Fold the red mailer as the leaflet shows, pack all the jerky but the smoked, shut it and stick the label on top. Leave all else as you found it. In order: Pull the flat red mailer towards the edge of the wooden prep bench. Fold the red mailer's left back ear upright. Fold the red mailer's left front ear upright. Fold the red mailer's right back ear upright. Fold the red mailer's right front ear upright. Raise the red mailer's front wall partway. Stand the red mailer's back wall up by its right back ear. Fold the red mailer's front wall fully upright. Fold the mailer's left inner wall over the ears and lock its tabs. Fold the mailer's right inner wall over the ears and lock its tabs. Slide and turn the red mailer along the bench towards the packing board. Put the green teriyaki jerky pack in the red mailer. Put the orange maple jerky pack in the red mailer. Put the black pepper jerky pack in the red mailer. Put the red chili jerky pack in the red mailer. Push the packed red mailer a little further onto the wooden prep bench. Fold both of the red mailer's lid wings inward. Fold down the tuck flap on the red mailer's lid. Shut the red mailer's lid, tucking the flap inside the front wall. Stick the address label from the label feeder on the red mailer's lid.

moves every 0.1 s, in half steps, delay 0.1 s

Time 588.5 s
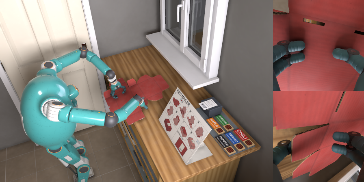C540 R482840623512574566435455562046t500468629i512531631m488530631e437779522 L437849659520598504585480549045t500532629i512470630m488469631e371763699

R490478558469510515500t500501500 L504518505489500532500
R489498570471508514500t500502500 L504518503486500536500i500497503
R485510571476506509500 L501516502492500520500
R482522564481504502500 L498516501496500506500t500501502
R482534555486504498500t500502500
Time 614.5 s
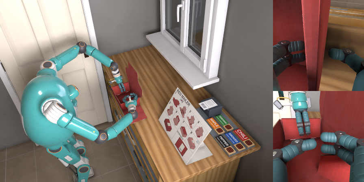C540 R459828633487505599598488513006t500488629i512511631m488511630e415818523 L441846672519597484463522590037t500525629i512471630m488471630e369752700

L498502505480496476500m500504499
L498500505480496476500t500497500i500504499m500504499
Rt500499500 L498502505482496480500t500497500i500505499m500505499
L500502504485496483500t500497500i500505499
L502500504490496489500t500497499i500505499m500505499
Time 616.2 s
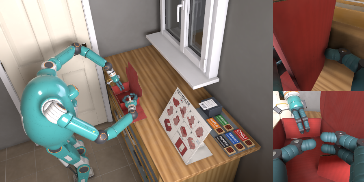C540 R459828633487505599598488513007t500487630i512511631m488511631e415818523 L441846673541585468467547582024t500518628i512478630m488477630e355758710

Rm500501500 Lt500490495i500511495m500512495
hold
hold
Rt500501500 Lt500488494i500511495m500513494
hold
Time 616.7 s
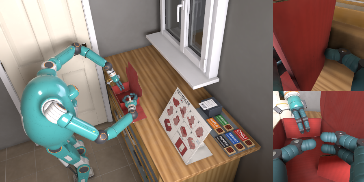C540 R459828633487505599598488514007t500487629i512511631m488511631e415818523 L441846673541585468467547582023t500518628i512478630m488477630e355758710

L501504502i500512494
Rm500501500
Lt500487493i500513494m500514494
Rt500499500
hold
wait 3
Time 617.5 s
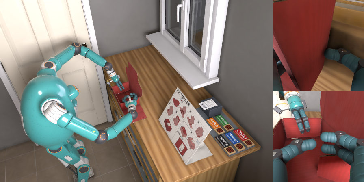C540 R459828633487505599598488514006t500488629i512511631m488511631e415818523 L441846673541586468466546582023t500518628i512478630m488477630e355758710

hold
L504502498501502502500t500492496i500508497m500509497
L503502496503504505500t500499500i500502500m500502500
L505502496510504513500t500501500i500499500m500499500
L504504494517506521500t500502500i500498500m500497500e544476472
L503504496522506527500i500498500
L504502498525504530500
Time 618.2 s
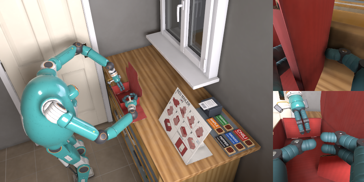C540 R459828634487505599598488513007t500488629i512511631m488512631e415817523 L441847673532591474465536586026t500519628i512477630m488476631e361755706

L503504501527504529500
L501502502526504527500m500501500
Rm500499500 L501502502520502524500
L501502502515500517500t500497501i500500501m500504500
L501502502509500509500t500498501m500505500
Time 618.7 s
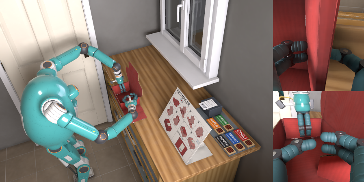C540 R459828633487505599598488513007t500488629i512511631m488512631e415817523 L441847673506600495463507593028t500520628i512475630m488475631e375752695

Lt500498501m500499500
Lm500499500
hold
Lt500499500i500500499
Lt500500499i500504498m500503499
Lt500494496i500509496m500508497
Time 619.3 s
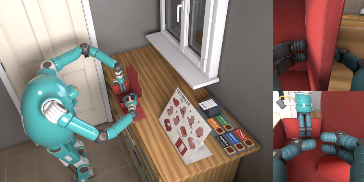C540 R459828633487505599598487513007t500488629i512511631m488511631e415817523 L441847673502600499463502593026t500518629i512475631m488475631e377752693

Lt500488492i500514494m500514494
Lt500486492i500513495m500513494
Li500512495m500512494
Lt500487493i500511496m500511496
Rt500499501 Lt500488494
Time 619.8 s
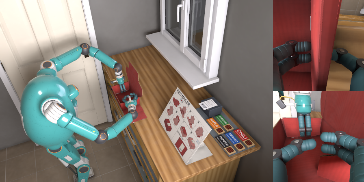C540 R459828634487505599598487513007t500488629i512511631m488511631e415817523 L441847673502600499463502593014t500514627i512483628m488483628e377752693

Lt500488494i500509497m500509497
Lt500489494i500509497m500509497
Lt500488494m500509497
L503498496496500495500t500491496i500507498m500507498
R497512499502500499500t500501500 L504496498490500487500t500493497i500505499m500505498
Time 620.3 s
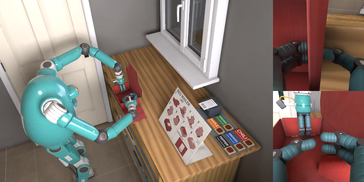C540 R459828633487505599598488513008t500487630i512511631m488512631e415817523 L441847674502600499463502593005t500509627i512487628m488487628e377752693

Rt500501499 L504496498482500482500t500495497i500503499m500504498
R497512499501498497500 L503498496478500477500t500496498i500503499m500503498
L501500497476498474500t500497498i500502499m500503498e455506539
R497512499504500498500 L503498496476496474500t500497499m500503498
R496512497504500498500m500498499 L500498496477496475500t500497499i500501499m500503498
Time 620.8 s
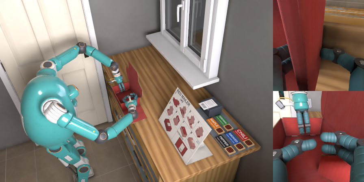C540 R459828634487505599598486514007t500488629i512511631m488512631e415817523 L441847673519597484464522591007t500510628i512487630m488486630e367753702

L500498496477496475500t500497499m500503498
L502500495481494478500t500497499m500503498
L503502496486496485500i500501499
L503502496491498491500
Rt500499500 L502506495496498495500t500497500
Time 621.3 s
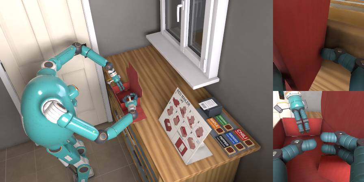C540 R459828633487504599598486513006t500488629i512511631m488511630e415818523 L442847673539587469467545583010t500511628i512485630m488484632e357758709

L502510495m500505496
L502516495
L502520495t500498501m500506496
L502524495
L500526496
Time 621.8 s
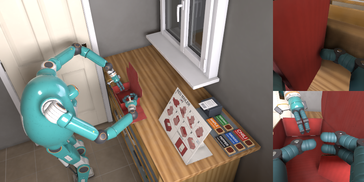C540 R459828633487504599598486513007t500488629i512511631m488511630e415817523 L442847673541585468467547582010t500511626i512485630m488483631e356759709

L500530496t500497501i500504499m500505498
Rt500500501
L500530496
hold
Rt500499500
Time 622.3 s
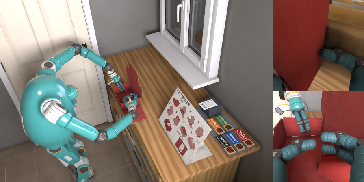C540 R459828633487504599598486514006t500488630i512511631m488511630e415817523 L442848673541585468467546582010t500511626i512484630m488483631e356759709

hold
hold
R498492496501498493500t500491500i500507500m500506500e505494487 L501516493504504509500t500499501i500502499m500503499
R498474487498494486500t500481501i500516500m500515500 L502504490513508518500t500499500i500501500m500501500
R501458469493482468500t500475500i500518500m500521500 L506496488520508524500t500501500i500498500m500499500e549470468
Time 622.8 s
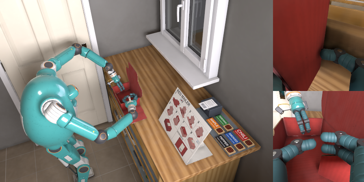C540 R458828633486506599598485515009t500486630i512513631m488512630e416817522 L442848673539587470467544583010t500511626i512485630m488483631e357759709

R497454448488472448500t500485500m500515500 L503492492524506526500t500503500i500496500m500497500e554468461
R495464438483462431500t500496500m500507500 L502492495525506526500t500505501i500495500m500495500e555474456
R495482438476456421500t500502500 L500500496525504528500t500509501i500492500m500492500
R497488442474456417500t500503500 L503500496525502528500t500517502i500485502m500486501
R497496442475456419500t500502499 L502504495524500526500t500518508i500479513m500480512
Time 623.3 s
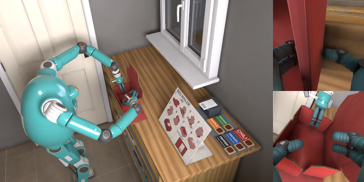C540 R457818619469531590570443544047t500466630i512530631m488530631e426802512 L442846671515598487465517592020t500516627i512480630m488479631e371752699

R495498443475454419500 L501504497518500518500t500519513
R494500445475452419500 L502502499509500509500
R495508447476448421500e515446471 L501502502504500505500t500507506i500498502
R496518451477444424500e509454473 L499502503504500503500
R499530452479440428500 L501502502504500503500
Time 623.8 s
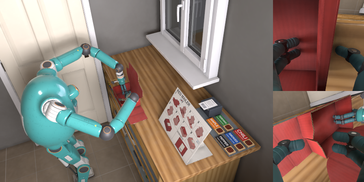C540 R456819603476573564489433573045t500468629i512530631m488530631e431786504 L443846671501600501464500593064t500540640i512459643m488459643e379751690

R500536453478438431500 L501502502504500503500
R501540455478436431500 L500506500t500501500
R501540455479434432500 L500508500
R500542453479434432500 L498512501
R498544454478436431500 L498514501t500501500
